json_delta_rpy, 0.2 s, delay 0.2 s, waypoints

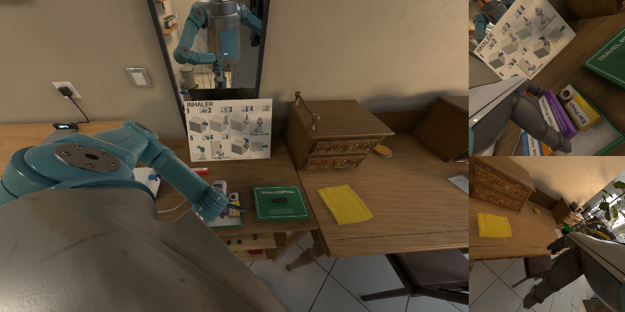R 451 -370 289, 0 0 -100, 100 0 0, 96, tips 15 -12 123, 21 106 124, 4 106 125. L 284 279 64, 0 0 -100, -70 -71 0, 96, tips 16 13 122, 22 -105 125, 4 -105 126. Base. Head 42 48. Camera 105 53 632, 50 45 -74, 67 -74 0

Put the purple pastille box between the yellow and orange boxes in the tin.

{"right": {"position": {"x": 0.0, "y": 0.0, "z": 0.3}}, "left": {"position": {"x": 0.3, "y": 0.7, "z": -6.6}, "rotation": {"roll": -0.1, "pitch": 0.1, "yaw": -0.1}, "grip": 0.93, "thumb": {"thumb_x": -0.2, "thumb_y": -2.3, "thumb_z": 0.5}, "index": {"index_x": -0.2, "index_y": 3.6, "index_z": 1.3}, "middle": {"middle_x": 0.0, "middle_y": -0.2, "middle_z": 0.1}}, "base": {"forward": -0.3, "left": -0.3, "turn_left": 0.0}, "head": {"pan": -0.3, "tilt": 0.1}}
